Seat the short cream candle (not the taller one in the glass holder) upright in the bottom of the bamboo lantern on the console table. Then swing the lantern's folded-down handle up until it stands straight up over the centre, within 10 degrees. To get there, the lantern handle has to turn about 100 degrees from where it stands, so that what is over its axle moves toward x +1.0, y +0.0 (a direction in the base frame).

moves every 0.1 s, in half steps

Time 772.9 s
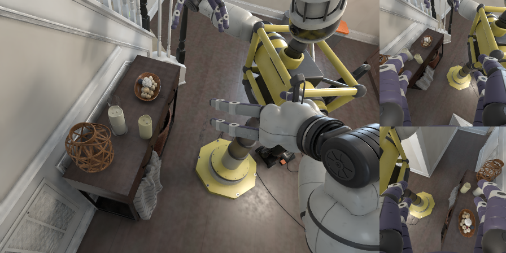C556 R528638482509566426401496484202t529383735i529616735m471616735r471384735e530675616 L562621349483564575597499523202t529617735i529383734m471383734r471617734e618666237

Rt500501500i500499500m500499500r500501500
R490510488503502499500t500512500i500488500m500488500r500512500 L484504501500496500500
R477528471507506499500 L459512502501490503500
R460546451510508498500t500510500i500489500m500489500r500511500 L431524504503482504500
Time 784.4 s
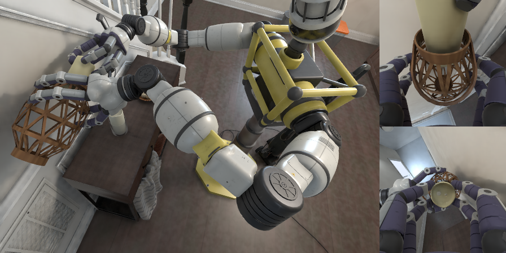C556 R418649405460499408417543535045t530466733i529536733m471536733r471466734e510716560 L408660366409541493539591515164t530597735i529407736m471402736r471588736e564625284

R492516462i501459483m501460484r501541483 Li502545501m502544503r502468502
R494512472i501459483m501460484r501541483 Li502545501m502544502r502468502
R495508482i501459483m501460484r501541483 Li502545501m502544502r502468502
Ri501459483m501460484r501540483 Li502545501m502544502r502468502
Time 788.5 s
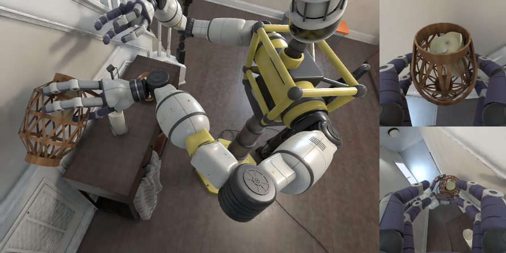C556 R440631439459499409418543536075t529450735i529551734m471551735r471449734e520711591 L410660366405514473500589545164t530597735i529407736m471402736r471589736e554637290

L498508508509482531500e473476558
L498508508509482531500e478428585
L501500507507480530500e479416601
L500500504506480528500e473440607
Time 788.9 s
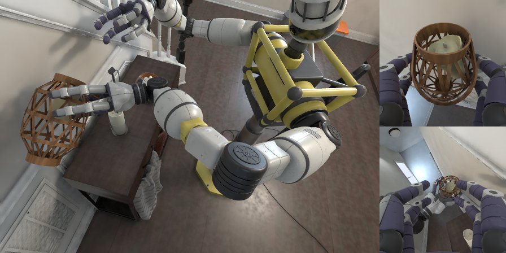C556 R440631439460498408417543536075t529450735i529551734m471551735r471449734e520711591 L409661367408495462474582551164t530597735i529407736m471402736r471589736e549628306

L496504503507480526500e469470603
R500500500 L496506503509478527500e466492599
L498502504507480526500e466508590
L499502506505480525500e470520579
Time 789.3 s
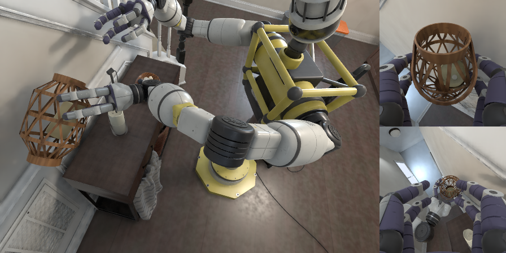C556 R440631439460499408417543536075t529450735i529551734m471551735r471449734e520711591 L409662367416480449451570552164t530597735i529407736m471402736r471589736e542626325

L497502505506482523500e474516579
R500500500 L497502505505484521500e481510573
L498498504503488517500e487506563
L499498502501490512500e491504549
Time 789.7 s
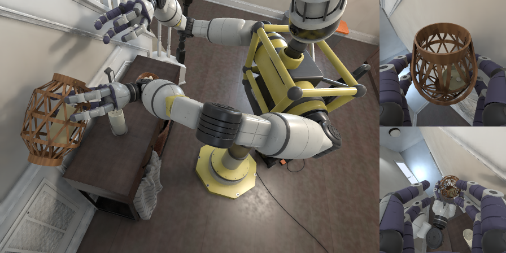C556 R440631439460499408417543536075t529450735i529551734m471551735r471449734e520711591 L409662367426471439436559550164t530597735i529407736m471402736r471589736e538630339

hold
L500498500499498502500
hold
L501498498
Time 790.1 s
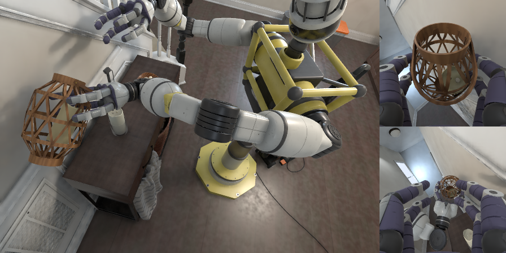C556 R440631439460499408417543536075t529450735i529551734m471551735r471449734e520711591 L409662367429469437433556548164t530597735i529407736m471402736r471589736e537630343

hold
hold
hold
hold
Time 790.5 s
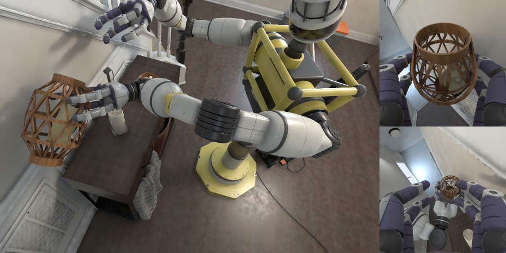C556 R440631439460499408417543536075t529450735i529551734m471551735r471449734e520711591 L409662367428470437433557549164t530597735i529407736m471402736r471589736e537630343

hold
L503504499506504496500e510476498
L506514496515508492500i501545500m501547502r501461501e519458489
L509520496522512487500i501545500m501547502r501461501e522458464
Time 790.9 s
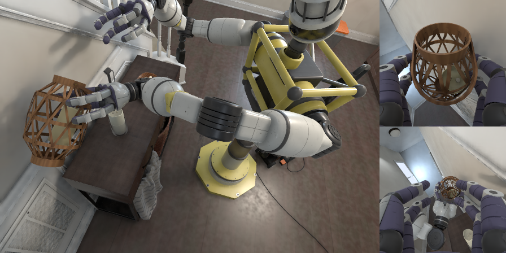C556 R440631439460498408417543536075t529450735i529551734m471551735r471449734e520711591 L409664367426475438436556554164t530597735i529407736m471402736r471589736e539626342

R502498501 L510526494526516484500i501545500m501547502r501461501e523470440
L510528494529516483500t499468501i501545500m501547502r501461501
L510528494529516483500i501545500m501547502r501461501
L508526493529516483500i501545500m501547502r501461501
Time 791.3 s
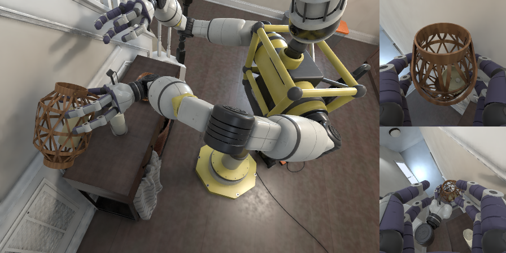C556 R440631439460498408417543536075t529450735i529551734m471551735r471449734e520711591 L411672366417497444450549571164t530597735i529407736m471402736r471589736e543621328

L509526491529516483500t499468502i501545500m501547502r501461501
L509528491529516483500i501546500m501547502r501461501
L508528493529518483500i501546500m501547502r501461501
L507528490530518484500i501545500m501547502r501461501
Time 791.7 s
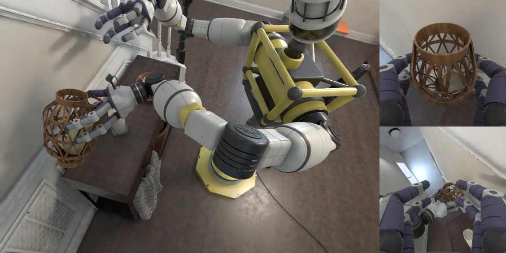C556 R440631439460498408417543536075t529450735i529551734m471551735r471449734e520711591 L413679365412520456465537586164t530597735i529407736m471402736r471589736e549621311

L508528488530516484500i501545500m501547502r501461501
L509528491529516483500i501546500m502547502r502461501
L508528493529518483500i502546500m502547502r502461501
L506532492528518485500i502546500m502547502r502461501
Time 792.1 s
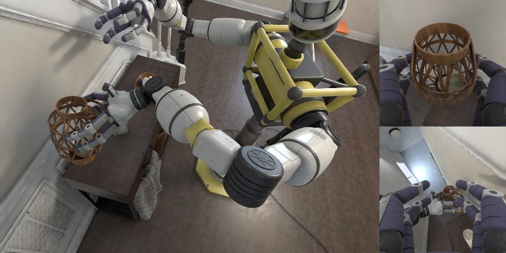C556 R440631439460498408417543536075t529450735i529551734m471551735r471449734e520711591 L414687364412539473479520596164t530597735i529407736m471402736r471589736e556625295

L507536490527516487500i502546500m502547502r502461501
L506548492521514488500i502546500m502547502r502461501e524530447
L504554496514510494500i502546500m502547502r502461501e512530466
L503560499i502546500m502547502r502461501e500532482
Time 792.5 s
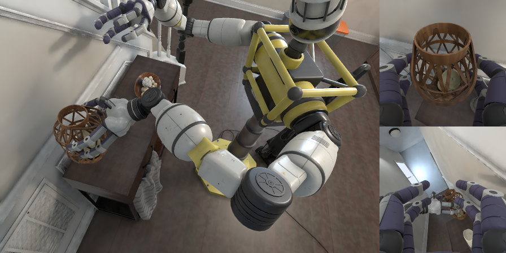C556 R440630439460499408417543536075t529450735i529551734m471551735r471449734e520711591 L416697364414550488490506599164t530597735i529407736m471402736r471589736e561631284

L503558499503502499500i502546500m502547502r502461501e493532492
L503554499i502546500m502547502r502461501e490528497
L504552500i502546500m502547502r502461501e489530499
L504552500i502546500m502547502r502461501e491526500
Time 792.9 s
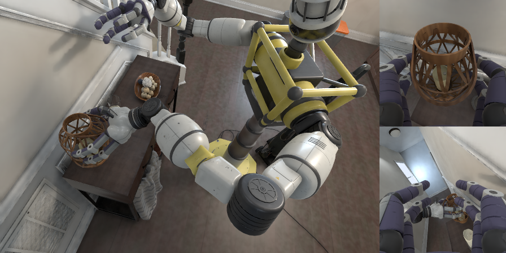C556 R440630439460499408417543536075t529450735i529551734m471551735r471449734e520711591 L416709363414550489490504599164t530597735i529407736m471402736r471589736e559637283

L503554499i502546500m502547502r502461501e490528502
L501550498i502546500m502547502r502461501e491528500
L502548501i502546500m502547502r502461501e490526502
L502536501i502546500m502547502r502461501
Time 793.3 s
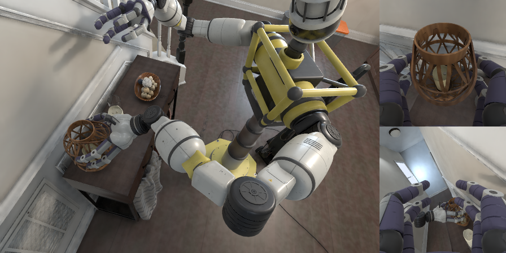C556 R440630439460499408417543536075t529450735i529551734m471551735r471449734e520711591 L416721363414550489490505599164t530597735i529407736m471402736r471589736e557643283

L504526502i502546500m502547502r502461501
L503512499i502546500m502547502r502461501
Li502546500m502547502r502461501
Li502546500m502547502r502462501
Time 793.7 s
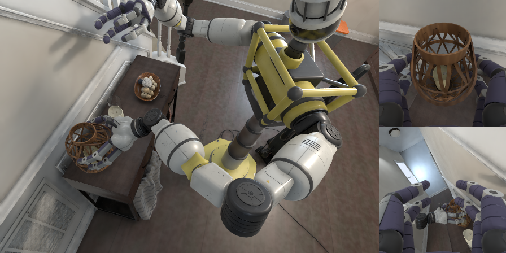C556 R440630439460499408417543536075t529450735i529551734m471551735r471449734e520711591 L416725363414550489490504599164t530597735i529407736m471402736r471589736e557646283

Li502546500m502547502r502462501
L500498500i502546500m502547502r502462501
Lt498468502i502546500m502547502r502462501
Li502546500m502547502r502462501
L502498501i502546500m502547502r502462501
L502500501t499472503i502539502m502540503r502467502
L500500500t500489502i501516502m501516503r501486502
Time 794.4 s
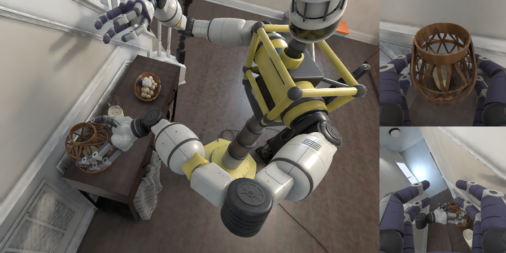C556 R440631439460499408417543536075t529450735i529551734m471551735r471449734e520711591 L417725363414550489490504599165t530597735i529407736m471402736r471588736e557646283

Lt500501500i500499500m500499500r500501500
Lt500503500i500498500m500497500r500503500
Lt500505499i500496500m500496500r500505500
Lt500515499i500485500m500486500r500518500
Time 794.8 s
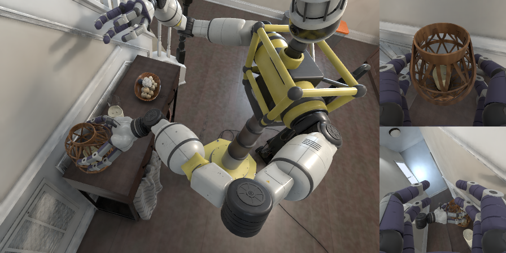C556 R440630439460499408417543536075t529450735i529551734m471551735r471449734e520711591 L416725363414550490490504599174t530601735i529402736m471397736r471593736e557646283

Lt500518499i500478499m500484499r500528498
Li500480498m500489499r500523498
Lt500504501i500493499m500497499r500509499
Li500501500
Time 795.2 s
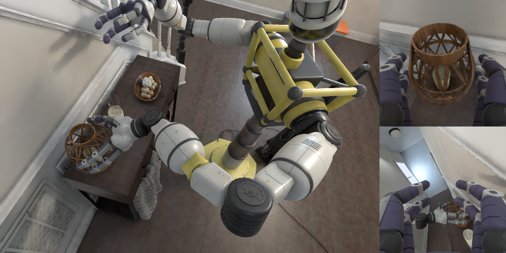C556 R440631439460499408417543536075t529450735i529551734m471551735r471449734e520711591 L416725363414550489490505599202t530618734i529381735m471383735r471618735e557646283

Lr500498500
hold
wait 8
L502500501
L521490504
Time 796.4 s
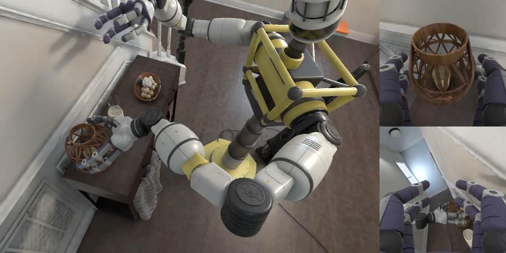C556 R440631439460499408417543536075t529450735i529551734m471551735r471449734e520711591 L417725363414550489490505599202t530617735i529383735m471383735r471616735e557646283

L545476504501500498500
L566468497502498496500
L579468485504498493500e539468466
L582480465504498488500e551466456
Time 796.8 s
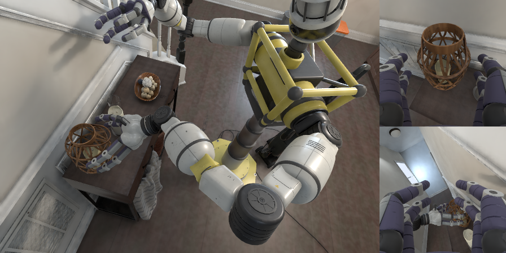C556 R440630439460498408417543536075t529450735i529551734m471551735r471449734e520711591 L429719363415552490490503599202t530617735i529383735m471383735r471617735e563641277

L582488447504496482500e562468446
L579496436506496479500e568472444
L572500435506496479500
L566500439504496479500
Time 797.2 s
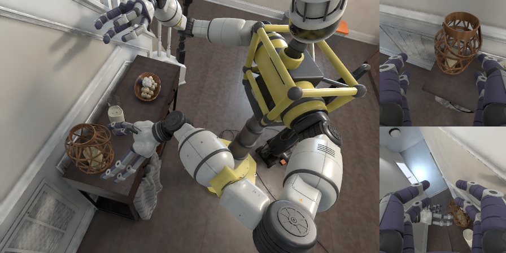C556 R440631439460498408417543536075t529450735i529551734m471551735r471449734e520711591 L446718351422562490488501599202t530617735i529383735m471383735r471617735e577636265

L557500448503496481500
L547502459504494484500
L537502467502496487500
L524502478500496491500
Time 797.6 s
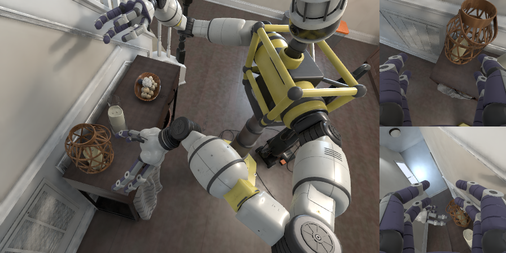C556 R440631439460498408417543536075t529450735i529551734m471551735r471449734e520711591 L457718342429569491487500599202t530617735i529383735m471383735r471617735e587636257

L509500491
hold
L498500499501500498500
L500500500
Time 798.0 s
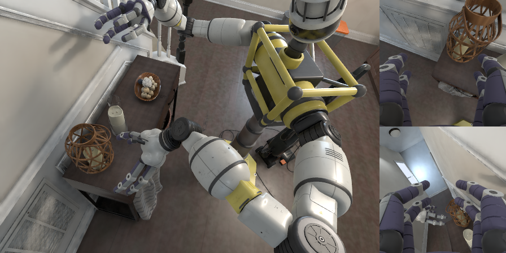C556 R440631439460498408417543536075t529450735i529551734m471551735r471449734e520711591 L458718340430571490486500599202t530617735i529383735m471383735r471617735e588635257

hold
hold
hold
hold
L499502497
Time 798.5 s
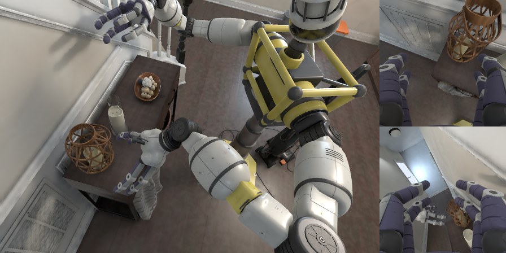C556 R440630439460499408417543536075t529450735i529551734m471551735r471449734e520711591 L458718340430571490486500599202t530617735i529383735m471383735r471617735e588635257

hold
hold
hold
L478494496e490490511
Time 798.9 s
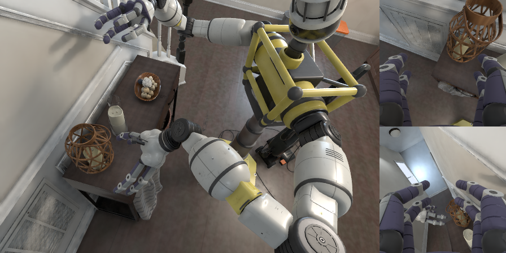C556 R440630439460499408417543536075t529450735i529551734m471551735r471449734e520711591 L458719340430571490486500599202t530617735i529383735m471383735r471617735e588636257

L457486492499500502500
L456470494
L472456497
L483440498
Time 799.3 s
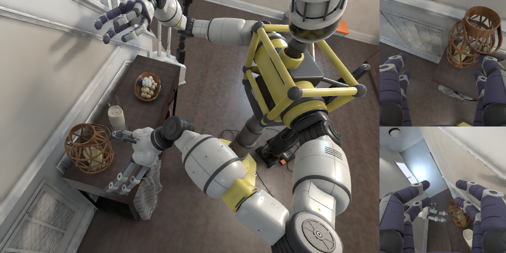C556 R440631439460499408417543536075t529450735i529551734m471551735r471449734e520711591 L451713339430571490486500599202t530617735i529383735m471383735r471617735e586633259

L487436498e506470510
L487442498t499500499
L486442497
L479444496
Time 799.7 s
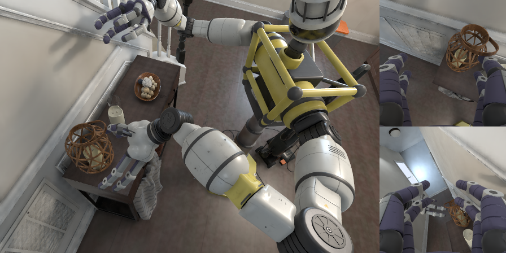C556 R440630439460498408417543536075t529450735i529551734m471551735r471449734e520711591 L448701338430571490486500599202t529616734i529383735m471383735r471617735e587628261

L475444496
L468446497
L464452496e488476521
L459458493
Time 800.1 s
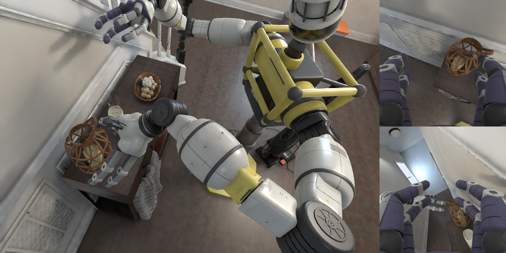C556 R440630439460499408417543536075t529450735i529551734m471551735r471449734e520711591 L441689338430571490486500599202t529617734i529383735m471383735r471617735e585623264

L456462494
L454470493
L456476494
L466484497
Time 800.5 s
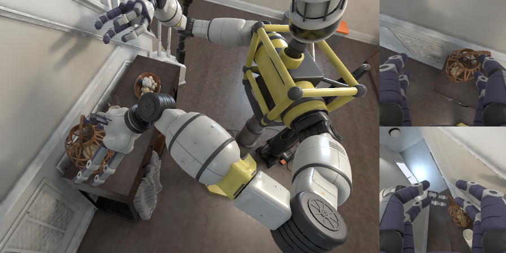C556 R440631439460499408417543536075t529450735i529551734m471551735r471449734e520711591 L432682336431571490486500599202t529617734i529383735m471383735r471617735e581622269

L478490496
L488496496
hold
L500500500
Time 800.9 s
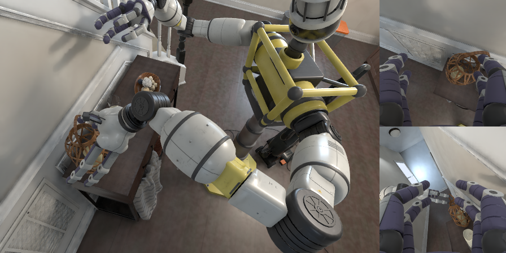C556 R440631439460499408417543536075t529450735i529551734m471551735r471449734e520711591 L429681336430571490486500599202t529617734i529383735m471383735r471617735e579622270

hold
L504498502
L525496504
L552492508e528486485
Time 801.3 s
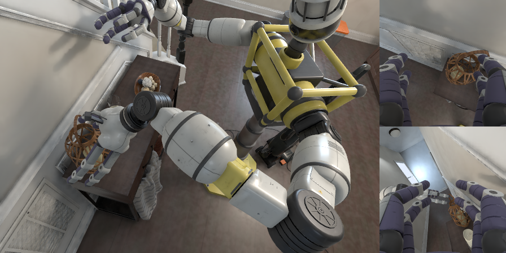C556 R440631439460499408417543536075t529450735i529551734m471551735r471449734e520711591 L431681336430570490486500599202t529617734i529383735m471383735r471617735e581622269

L577486511
L590482511
L594482513499500497500
L592480512e547484477
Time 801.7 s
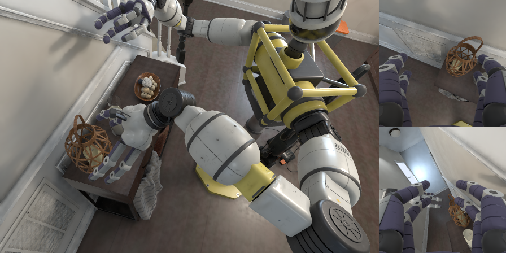C556 R440631439460498408417543535075t529450735i529551734m471551735r471449734e520711591 L448677338429569490486500599202t529617734i529383735m471383735r471617735e591619262

L585480513e542482483
L574480512e538484486
L561484508e530488488
L548488506e521490493
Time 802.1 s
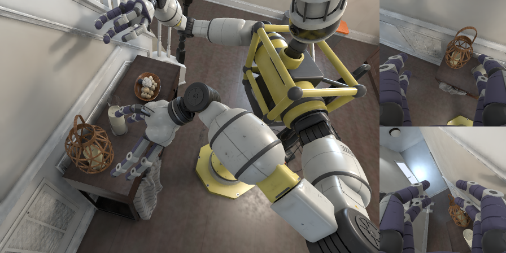C556 R440630439460498408417543535075t529450735i529551734m471551735r471449734e520711591 L465673341429569490486500599202t529617734i529383735m471383735r471617735e599617258

L530492504
hold
hold
hold
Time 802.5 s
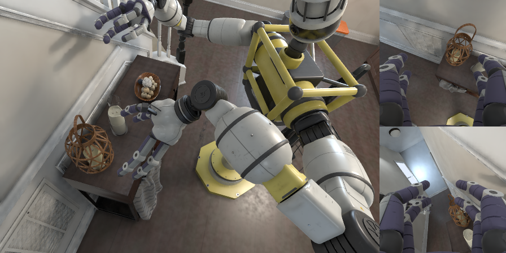C556 R440631439460499408417543536075t529450735i529551734m471551735r471449734e520711591 L468672341429570490486500599202t529617734i529383735m471383735r471617735e601616258

hold
hold
hold
L500500500
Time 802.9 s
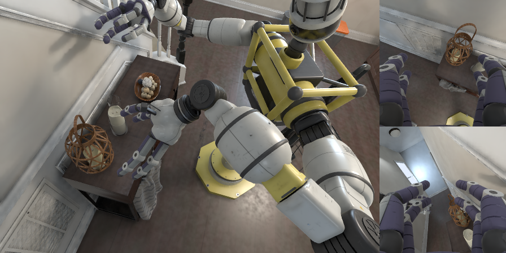C556 R440631439460499408417543536075t529450735i529551734m471551735r471449734e520711591 L468672341430571490486500599202t529617734i529383735m471383735r471617735e601616258

hold
hold
hold
hold
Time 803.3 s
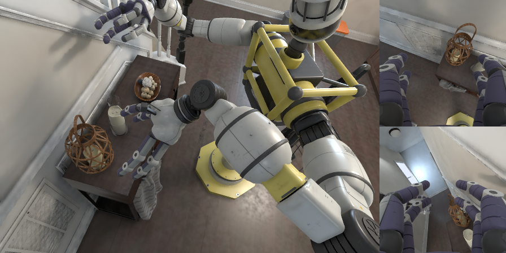C556 R440631439460499408417543536075t529450735i529551734m471551735r471449734e520711591 L468672341430571490486500599202t529617734i529383735m471383735r471617735e601616258

hold
hold
hold
hold
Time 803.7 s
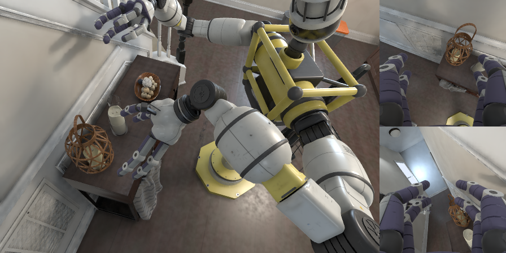C556 R440631439460499408417543536075t529450735i529551734m471551735r471449734e520711591 L468672341430571490486500599202t529617734i529383735m471383735r471617735e601616258

done
